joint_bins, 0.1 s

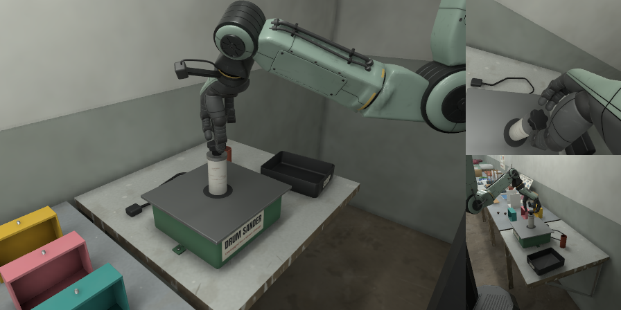R joints -63 -5 118 -34 -95 59, 352 304 136, -1 0 -100, 100 -7 -1, 52, tips 19 20 149, 30 91 150, 8 92 150, -14 49 80. Torso joints 825. Base. Camera -268 475 404, 85 -29 -43, -32 -95 0

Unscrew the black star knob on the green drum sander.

128 127 126 128 131 130 109 128 129 128 127 126 128 128 126 128 128 128 128 128 128 128 128
